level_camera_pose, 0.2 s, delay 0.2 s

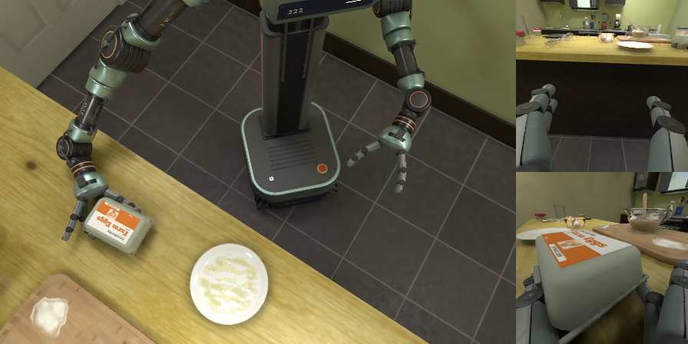R -419 1070 271, 43 16 -89, -89 -6 -44, 126, tips 0 -87 140, 12 101 131, -12 41 152. L 310 1080 412, -51 26 -82, -84 2 54, 126, tips 0 75 145, 12 -74 147, -12 -74 147. Camera 1099, -1 93 36, 100 1 0
R395767318543516411411494456126t500500500i500500500m500500500 L577770353449526418416502554126t500500500i500500500m500500500

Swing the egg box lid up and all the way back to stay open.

R395764318543517411411495456126t500507504i500503498m500475497
